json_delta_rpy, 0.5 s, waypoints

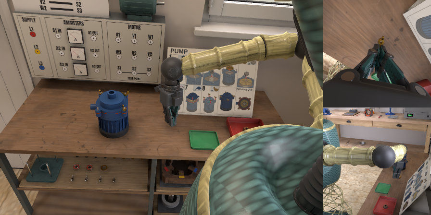R 636 -110 47, -14 -1 -99, 14 -99 0, 2. Base. Camera -17 257 693, 71 -35 -62, -38 -92 7

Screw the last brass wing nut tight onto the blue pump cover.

{"arm": {"position": {"x": 0.1, "y": 39.0, "z": 91.5}, "rotation": {"roll": -0.4, "pitch": 0.0, "yaw": -5.3}, "grip": 0.00}, "base": {"forward": 0.1, "left": 0.0, "turn_left": 0.0}}
